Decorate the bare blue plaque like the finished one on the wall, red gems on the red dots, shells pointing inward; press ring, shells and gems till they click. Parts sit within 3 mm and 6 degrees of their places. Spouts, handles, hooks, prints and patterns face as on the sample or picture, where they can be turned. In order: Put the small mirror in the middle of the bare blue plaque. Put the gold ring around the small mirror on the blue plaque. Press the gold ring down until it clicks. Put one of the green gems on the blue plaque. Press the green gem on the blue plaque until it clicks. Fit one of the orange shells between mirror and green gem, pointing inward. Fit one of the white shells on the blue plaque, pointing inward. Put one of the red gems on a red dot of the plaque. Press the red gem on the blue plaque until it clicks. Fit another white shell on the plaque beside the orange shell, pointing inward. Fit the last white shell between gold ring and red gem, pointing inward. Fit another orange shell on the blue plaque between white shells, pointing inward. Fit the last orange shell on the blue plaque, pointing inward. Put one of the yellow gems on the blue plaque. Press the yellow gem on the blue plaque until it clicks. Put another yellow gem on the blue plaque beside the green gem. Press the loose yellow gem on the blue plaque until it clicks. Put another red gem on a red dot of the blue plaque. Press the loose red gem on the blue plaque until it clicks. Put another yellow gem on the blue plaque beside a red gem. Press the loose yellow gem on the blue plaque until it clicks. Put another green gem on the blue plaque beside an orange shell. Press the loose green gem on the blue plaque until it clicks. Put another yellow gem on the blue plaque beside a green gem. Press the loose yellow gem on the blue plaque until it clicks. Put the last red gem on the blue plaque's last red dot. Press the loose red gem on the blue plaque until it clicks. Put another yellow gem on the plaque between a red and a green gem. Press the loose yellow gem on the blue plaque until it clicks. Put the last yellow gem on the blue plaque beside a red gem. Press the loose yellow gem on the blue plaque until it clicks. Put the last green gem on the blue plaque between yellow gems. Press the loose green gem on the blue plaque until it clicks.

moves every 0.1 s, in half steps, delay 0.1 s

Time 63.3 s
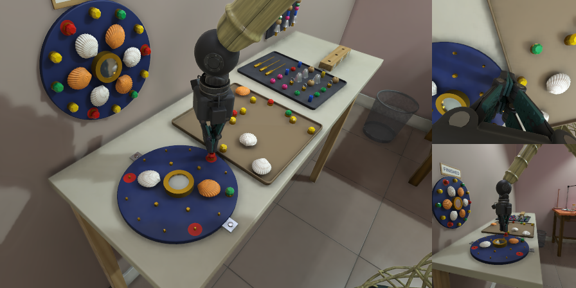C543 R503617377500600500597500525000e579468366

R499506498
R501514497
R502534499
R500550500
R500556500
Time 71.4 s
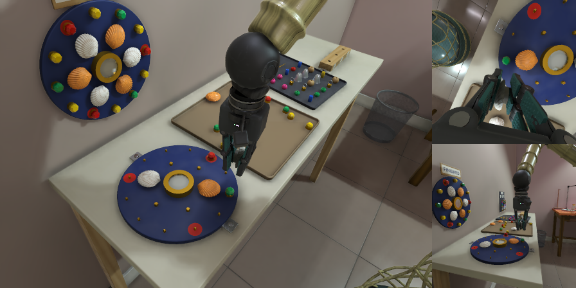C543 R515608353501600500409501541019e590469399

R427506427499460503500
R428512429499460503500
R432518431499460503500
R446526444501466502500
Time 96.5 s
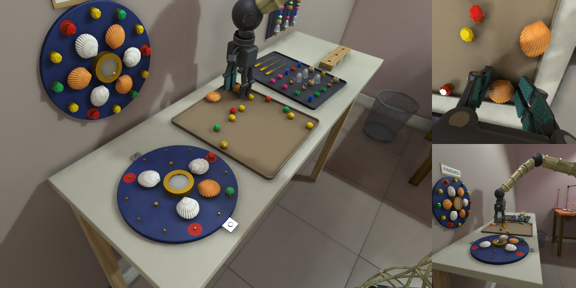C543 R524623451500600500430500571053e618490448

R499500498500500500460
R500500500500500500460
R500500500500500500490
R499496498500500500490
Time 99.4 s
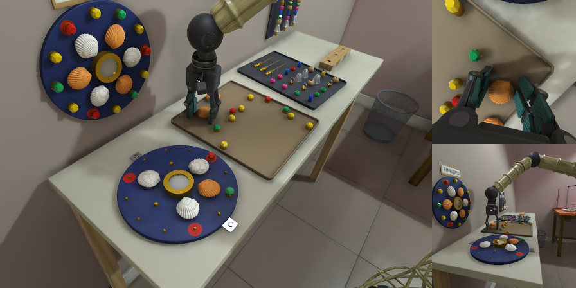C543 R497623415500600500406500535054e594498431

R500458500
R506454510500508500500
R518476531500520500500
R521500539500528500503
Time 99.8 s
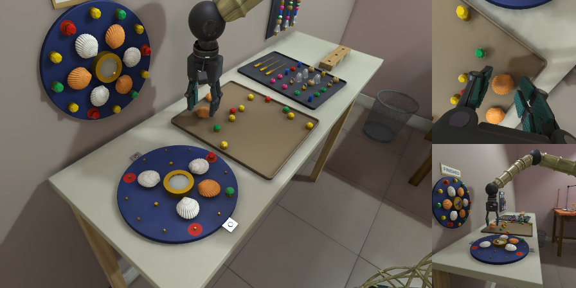C543 R498616417500600500408500539054e596494431

R514512529500532500500
R505510513500524500500
R502502503502512499500e501502502
hold
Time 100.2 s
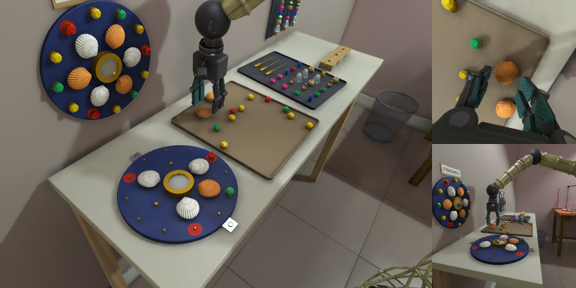C543 R500618423500600500417500556057e599492432

hold
hold
hold
hold
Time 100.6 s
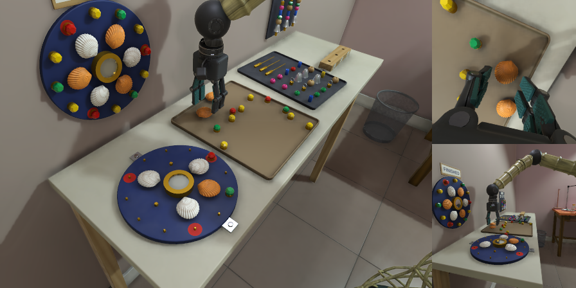C543 R501618423500600500417500556057e599492433

R501502497500510500497
R501506495500518500500
R500518496500512500500
R501528497
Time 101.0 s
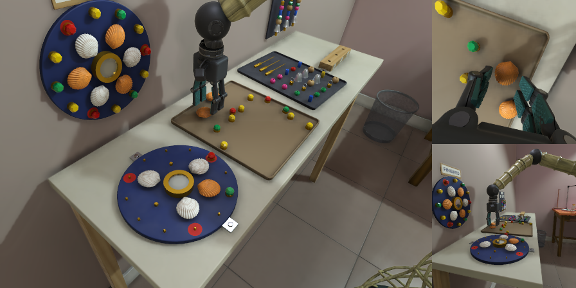C543 R501619422500600500422500563054e598492432

R500524500
R500510500500500500460
R502500499500500500460
R502498499500500500490
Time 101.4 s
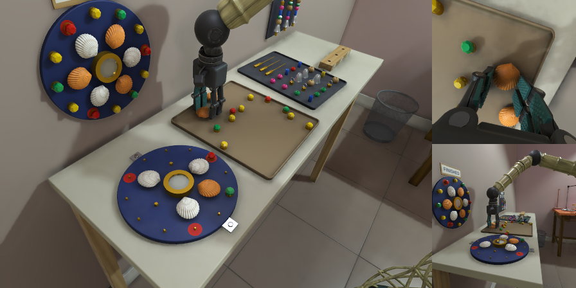C543 R501623422500600500423500563046e596494431

R500500500500500500490
R500496500500500500490
R499474498500500500490
R499450494500498500500
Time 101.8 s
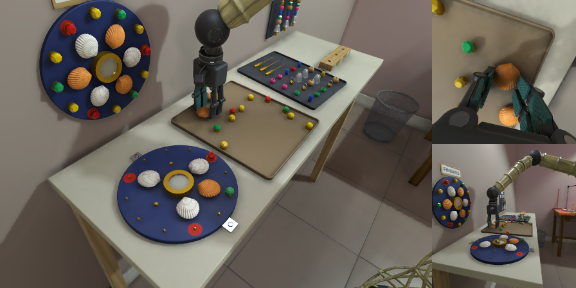C543 R501622422500600500423500563045e597494432

R489444469500486500500
R476450442500472500500
R465466421502460499500e478498474
R460480412500452500500
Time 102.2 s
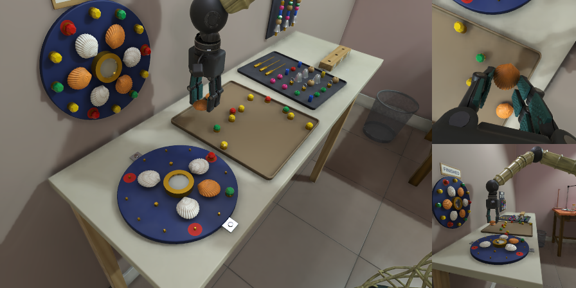C543 R497611414500600500414500551045e597488429

R461490409500448500500
R460494408500446500500
R461498407498446501500
R461504407498448501500
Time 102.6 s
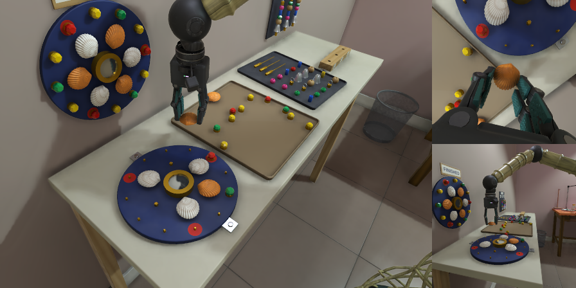C543 R488609394501600500401500514045e589491421

R461510409499448503500e459534462
R462518411501448502500e459540462
R470524429500456500500
R479530452500466500500
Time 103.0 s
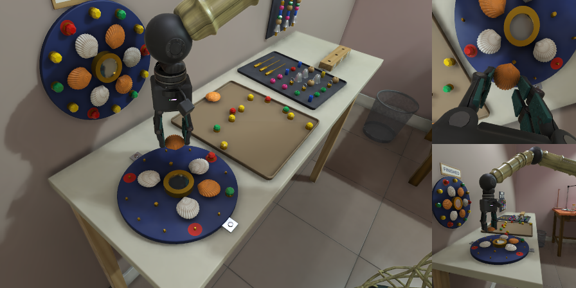C543 R480611374500600500403501474045e580498412

R490530476498482501500
R498524492
R500518500
R501512502
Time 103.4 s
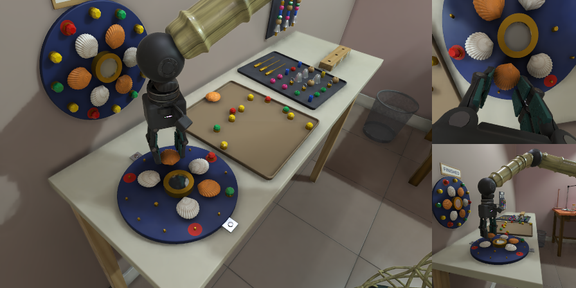C543 R478617370500600500407500463045e576504409

hold
hold
R502500499
hold
R500500500
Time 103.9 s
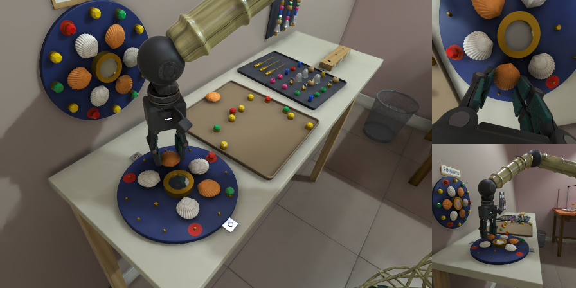C543 R478619370500600500407500464045e576505409

hold
hold
R503500501
R503506501500502500500
R501514502
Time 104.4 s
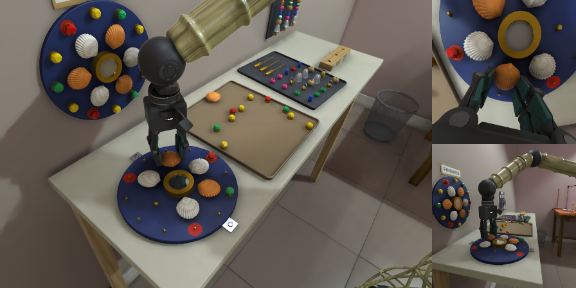C543 R478619370500600500407500464045e576505409

R500514500
hold
hold
hold
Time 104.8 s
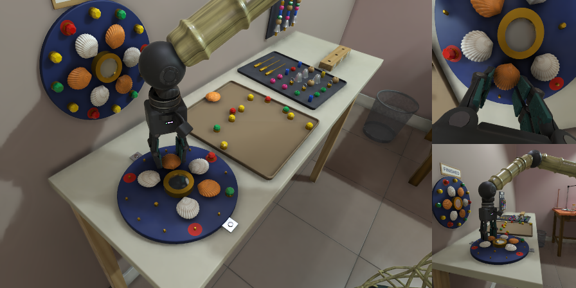C543 R478621370500600500407500464045e575506409

R500522500
R500542500
R498544501
hold
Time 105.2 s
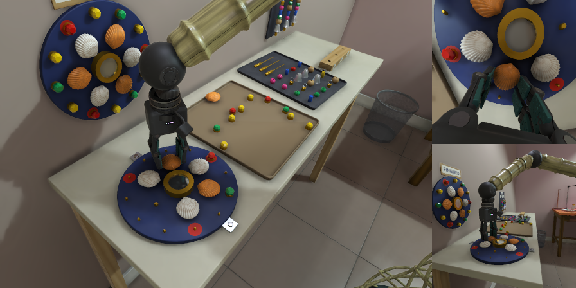C543 R478621370500600499407500464045e575507408

R498520501
R499498503e503490498
R498492501e504490500
hold
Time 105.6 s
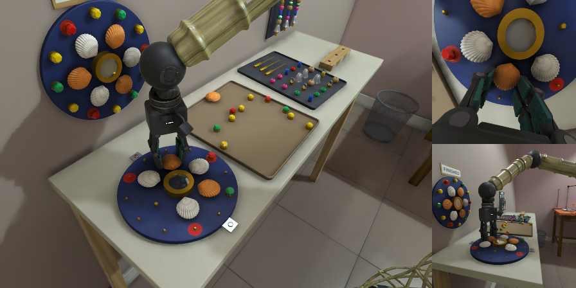C543 R478621370500600499407500464045e576507409

R498492501
hold
R498492501503500501510
R498492501503500501506
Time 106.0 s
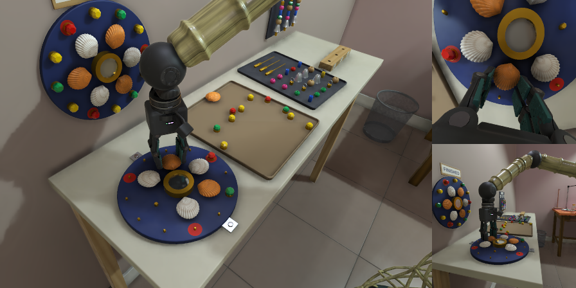C543 R478621370500600499407500464045e576506409

hold
hold
R500498500
R500482500
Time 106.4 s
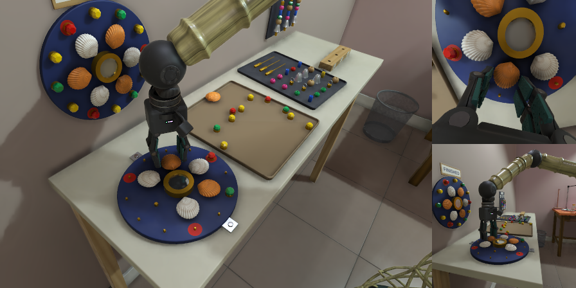C543 R478620370500600500407500464051e576505409

R502464503500504500500
R510458522500520500500
R522464545500538500511
R528474563499556498500e533466532
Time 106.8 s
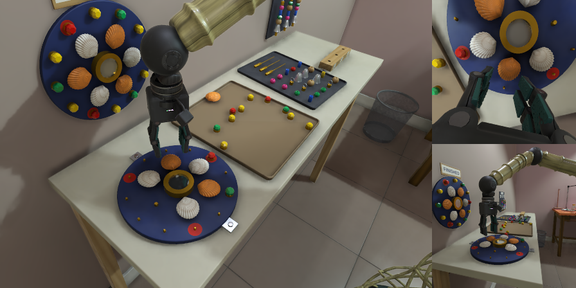C543 R479613374500600500403500474051e578501410

R530484571499568498500e533470532
R531490572500574500500e532466527
R532492574500574500500
R532494574499574498500
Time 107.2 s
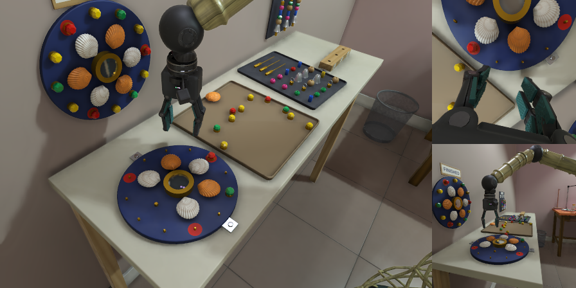C543 R486610389499600500403499526062e585493416

R532498574499576498500
R532500574502576499500
R533500571502574499500e523476512
R533502571500574500500
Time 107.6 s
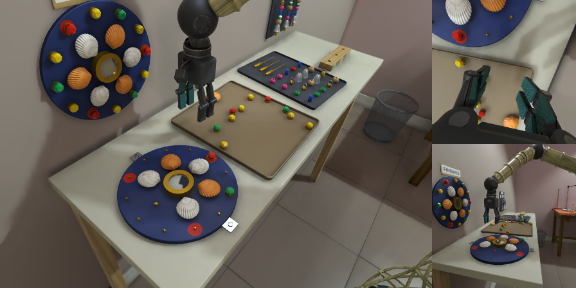C543 R493610405500600500433500574062e591486420

R532504574500574500500
R532506574499574498500
R531508572501574497500
R530512571502574499500e510490506
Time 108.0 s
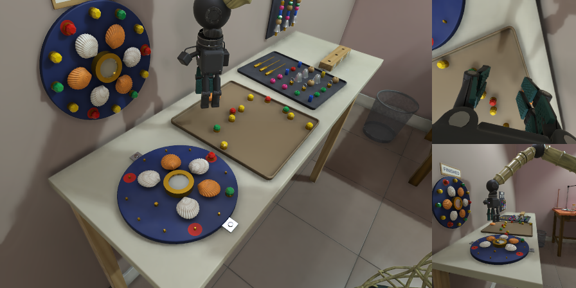C543 R501611421500600499483501599062e596482422

R531516568502574499500
R527520558500574500500
R518520543500572500500
R510518524502562499500
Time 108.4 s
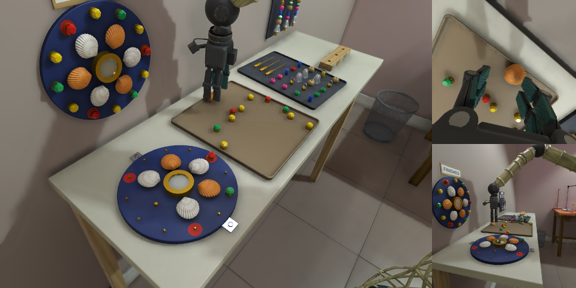C543 R507615435500600499539501592062e597480423

R504514511502548499500
R504508502500526500500
hold
hold
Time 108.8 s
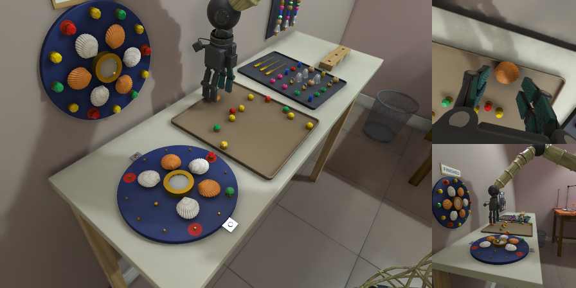C543 R508618437500600499564500577062e595480419

hold
hold
hold
R500516500500500500496
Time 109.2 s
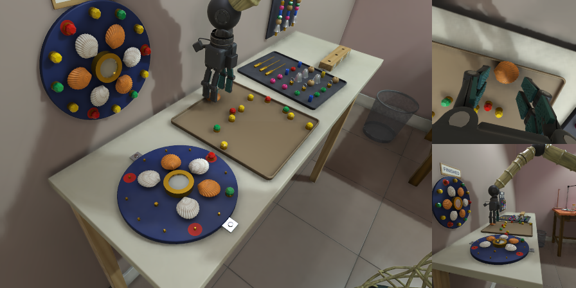C543 R508618437500600500564500577062e595480419

R498532501500498500500
R498528501
R499512498500500500460
R499500498501500502460
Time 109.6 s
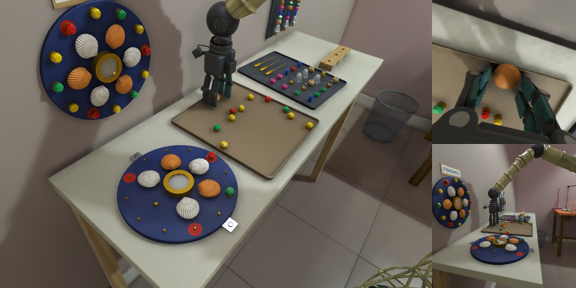C543 R507623438500600499563500577055e593483420

R502498499501500502490
R500498500500500500490
R500496500500500500490e503500505
R500474500e511488503
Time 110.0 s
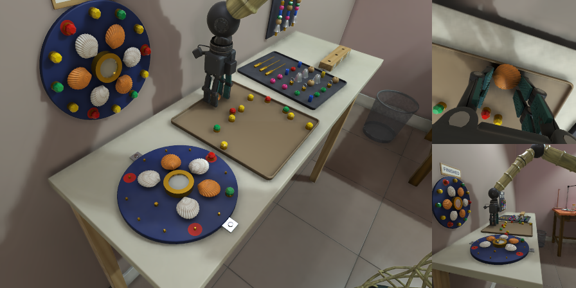C543 R507623437500600500563500577050e593483420

R505452497500498500500e520470498
R527448479500488500500e530454499
R551460465502476499500e539446500
R569474455501464497500
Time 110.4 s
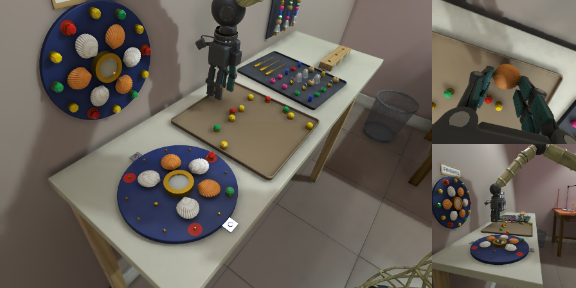C543 R511614435499600500558500581050e597477420

R576486451499456498500
R576496448499452498500
R576500448499452498500
R576504448499452498500
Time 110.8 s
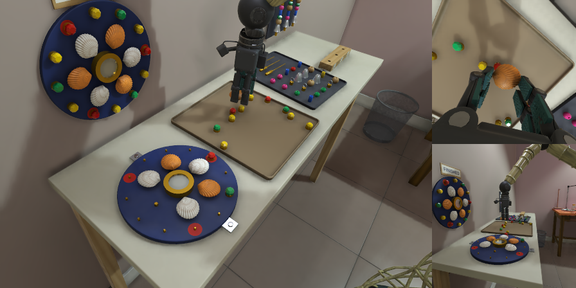C543 R528612424499600500528500596050e607466421

R575510449499454498500e532480511
R560520460499462498500e519492512
R542528473500470500500e505502509
R521536485500482500500e490514506
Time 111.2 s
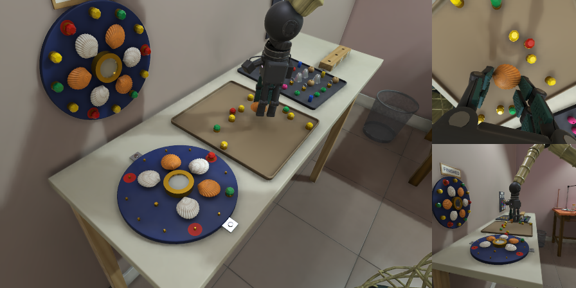C543 R542615415500600500497500600050e613461422

R506540494e479522500
R499532498e479520500
R500522500e486514499
R500508500e493506500
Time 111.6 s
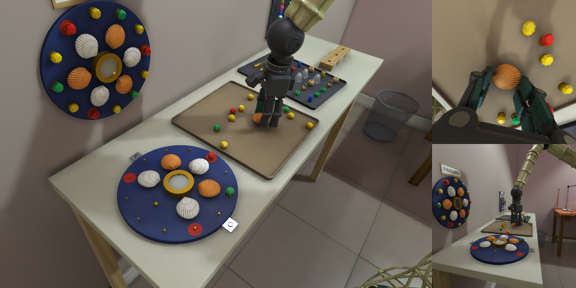C543 R543622413500600500492500600050e610465423

Re497502499
hold
hold
R500500500500500500510
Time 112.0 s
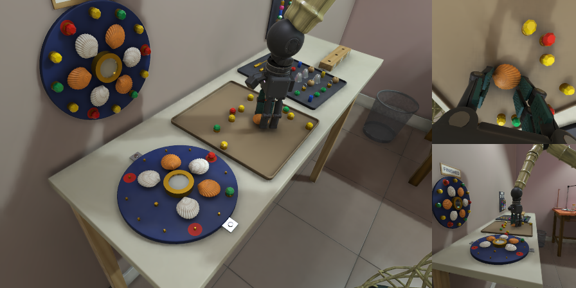C543 R543623413500600500492500600050e609466422

R500500500500500500508
hold
hold
R502484499
